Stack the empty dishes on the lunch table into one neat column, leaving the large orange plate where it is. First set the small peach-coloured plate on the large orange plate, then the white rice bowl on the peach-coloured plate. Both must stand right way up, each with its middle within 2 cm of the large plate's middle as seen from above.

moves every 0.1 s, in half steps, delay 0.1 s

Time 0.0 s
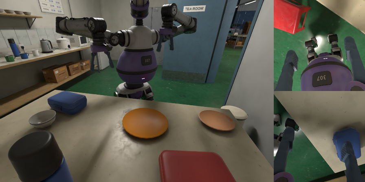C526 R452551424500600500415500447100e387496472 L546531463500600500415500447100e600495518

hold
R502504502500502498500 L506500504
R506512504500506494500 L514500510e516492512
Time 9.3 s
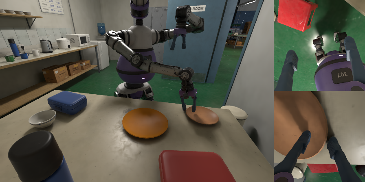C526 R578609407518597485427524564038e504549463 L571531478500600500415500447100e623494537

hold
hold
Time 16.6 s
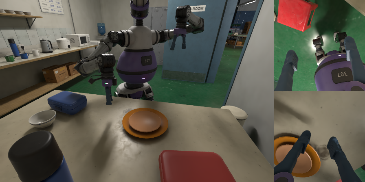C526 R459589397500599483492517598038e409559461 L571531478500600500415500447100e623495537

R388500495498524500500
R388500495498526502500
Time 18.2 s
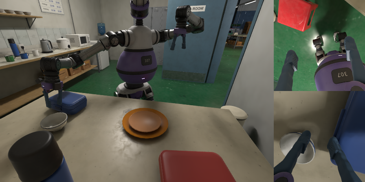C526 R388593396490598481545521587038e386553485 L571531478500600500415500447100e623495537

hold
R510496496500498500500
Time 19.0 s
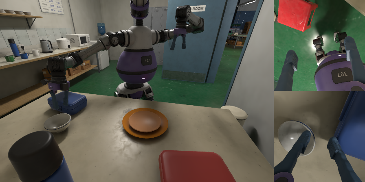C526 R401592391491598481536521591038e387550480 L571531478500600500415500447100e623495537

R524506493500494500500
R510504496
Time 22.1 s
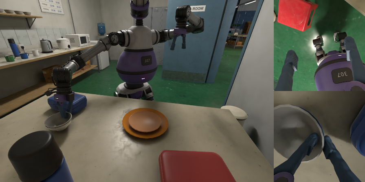C526 R408602384494598480530521593008e393552473 L571531478500600500415500447100e623494537

R502458506
R502468502
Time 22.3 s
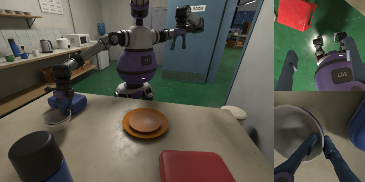C526 R408597384494598480530521593008e392550473 L571531478500600500415500447100e623494537

R500480502
R500490500
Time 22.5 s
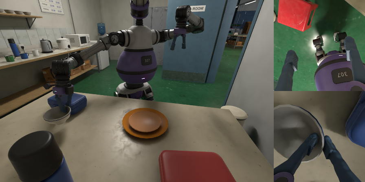C526 R408593385494598480530521593008e391549473 L571531478500600500415500447100e623494537

R500496500
hold
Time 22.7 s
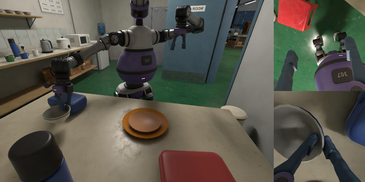C526 R408592385494598480530521593008e391549473 L571531478500600500415500447100e623494537

hold
R516496502500498500500
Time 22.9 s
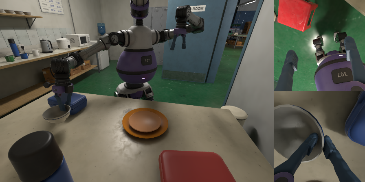C526 R408592385494598480530521593008e391548473 L571531478500600500415500447100e623494537

R536494503500496500500
R564492506498492500500
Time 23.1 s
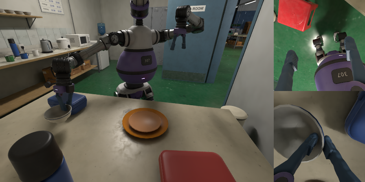C526 R411592385494598480529521593008e391549472 L571531478500600500415500447100e623494537

R590490508498488498500
R604490510500486498500
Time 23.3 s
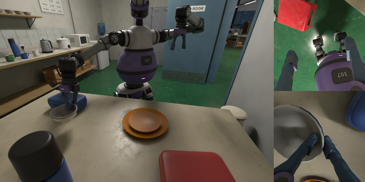C526 R419591386495598479526521594008e393550471 L571531478500600500415500447100e623494537

R608492511500486498500
R610496509498484500500
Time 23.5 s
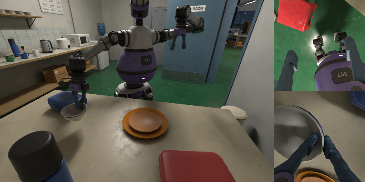C526 R430590387496598480521521596008e396552469 L571531478500600500415500447100e623494537

R612498511498484500500
R612498511500486498500
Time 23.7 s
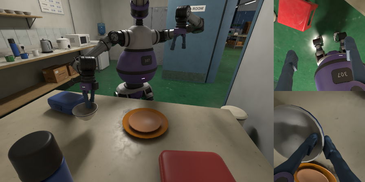C526 R443590388497598479515521597008e401555466 L571531478500600500415500447100e623494537

R610498511500486498500
R610498511498486498500
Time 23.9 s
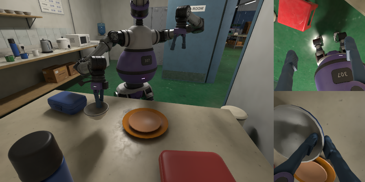C526 R455590389499598479510521597008e407558462 L571531478500600500415500447100e623494537

R610498511498484498500e563516473
R608500511498484498500e567510472
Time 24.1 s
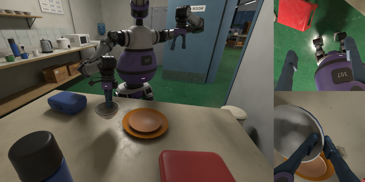C526 R467590390500598479505521598008e415560459 L571531478500600500415500447100e623494537

R608500511498486500500e571512476
R606502510498486498500e572510480
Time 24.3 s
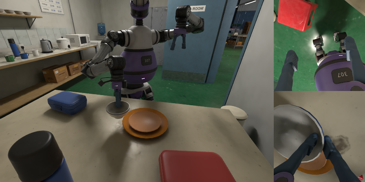C526 R479590391502598478499522598008e422562456 L571531478500600500415500447100e623494537

R600506508500486498500e570508484
R594510508498488498500e566506488
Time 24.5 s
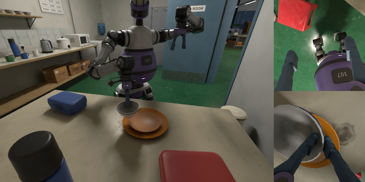C526 R491590392503598479494522597008e430563454 L571531478500600500415500447100e623494537

R584512510498490500500
R562510507498492500500
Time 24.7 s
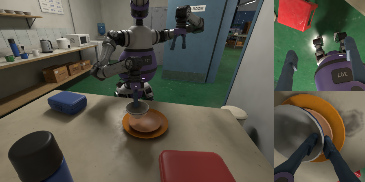C526 R501592393504598478490522597008e438564452 L571531478500600500415500447100e623494537

R538508505500494498500
R518502500
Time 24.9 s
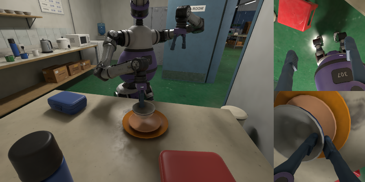C526 R507593393504598478487522597008e443564451 L571531478500600500415500447100e623494537

hold
R500500500498500500500
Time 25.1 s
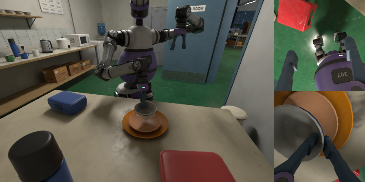C526 R508593393505598479486522597008e445564451 L571531478500600500415500447100e623494537

hold
hold
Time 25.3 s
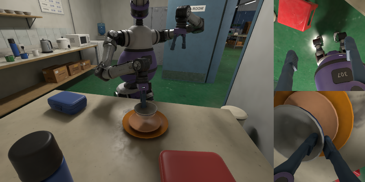C526 R508593393505597478486522597008e445564451 L571531478500600500415500447100e623494537

R498506500
R498514500500500502500
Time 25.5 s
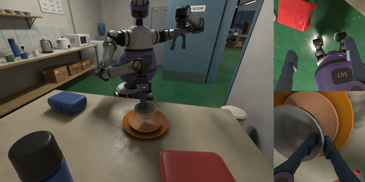C526 R508594393505597478486522597008e445564451 L571531478500600500415500447100e623494537

R498524500500500504500
R500530500500500504500
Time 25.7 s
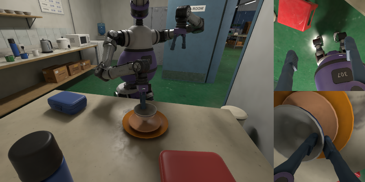C526 R508596393504598479486522597008e445565452 L571531478500600500415500447100e623494537

R498528500
R498522498500500500500
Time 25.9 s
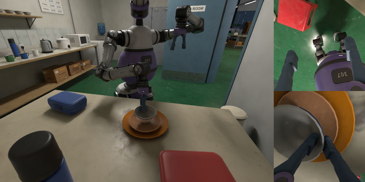C526 R508599393503598479486521597008e445566452 L571531478500600500415500447100e623494537

R500516500
R500510500500500500524
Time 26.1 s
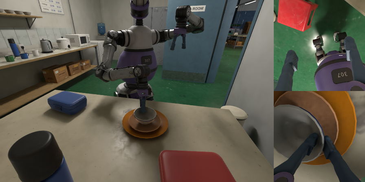C526 R508602393503598479486521597008e445566453 L571531478500600500415500447100e623494537

R500504500
hold
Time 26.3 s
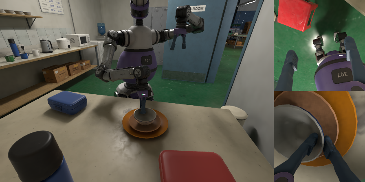C526 R508603393503598479486521597013e445567453 L571531478500600500415500447100e623494537

hold
hold
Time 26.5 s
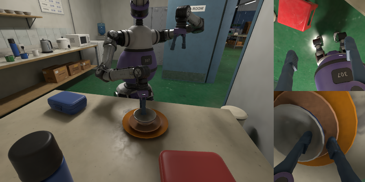C526 R508603393503598479486521597032e445567453 L571531478500600500415500447100e623494537

hold
R500492502
R500482504500500500504
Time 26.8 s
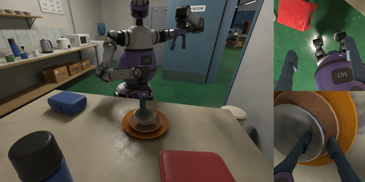C526 R508603393503598479486521597032e445567453 L571531478500600500415500447100e623494537

R500468506
R498454510500500500511
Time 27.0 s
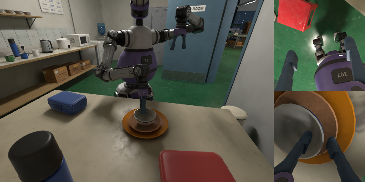C526 R508600394503598479486521597033e445566453 L571531478500600500415500447100e623494537

R498440514
R498430520502500500513e496478484
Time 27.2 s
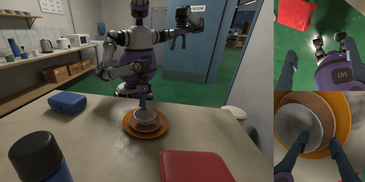C526 R508594395503598479486521597043e445565452 L571531478500600500415500447100e623494537

R497424528e494474482
R495420532500500500511e485464478
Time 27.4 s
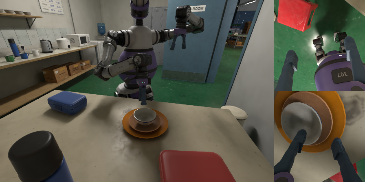C526 R507586397503598479486521597056e444563451 L571531478500600500415500447100e623495537

R493424532e479450473
R495432530502500502504e479448475
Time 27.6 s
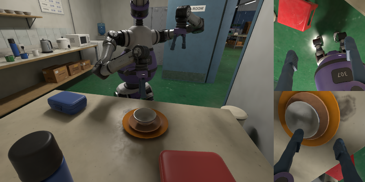C526 R507577401503598478486522597067e443560449 L571531478500600500415500447100e623495537

R497450522e486460482
R498470512e492476490
